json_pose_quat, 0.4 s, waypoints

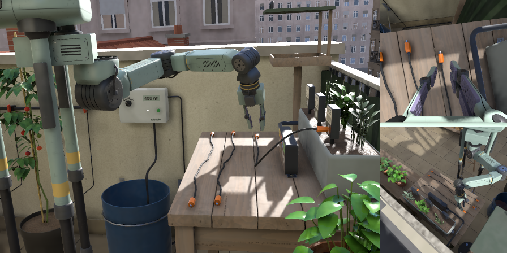R 748 64 67, 24 27 -93, 88 -47 9, 30. Base. Camera 315 -1188 401, 15 96 -25, 99 -17 -4
{"arm": {"position": [0.748, 0.064, 0.067], "rotation": [0.056, -0.840, -0.511, -0.175], "gripper": 0.030}, "base": [0.000, 0.000, 0.000]}

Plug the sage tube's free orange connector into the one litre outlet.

{"arm": {"position": [0.758, 0.085, 0.028], "rotation": [0.030, -0.830, -0.556, -0.046]}}
